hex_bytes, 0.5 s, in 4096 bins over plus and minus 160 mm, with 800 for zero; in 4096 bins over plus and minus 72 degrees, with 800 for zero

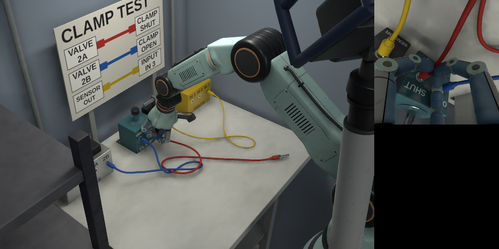R -95 906 1088, -21 96 17, -46 6 -88, 2, tips 0 -13 133, 2 4 132, -8 5 132. Base. Camera 954, 0 62 79, 100 0 0

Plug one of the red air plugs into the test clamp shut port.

8BC8277BD800800800E38800800800800800800800800800806801800
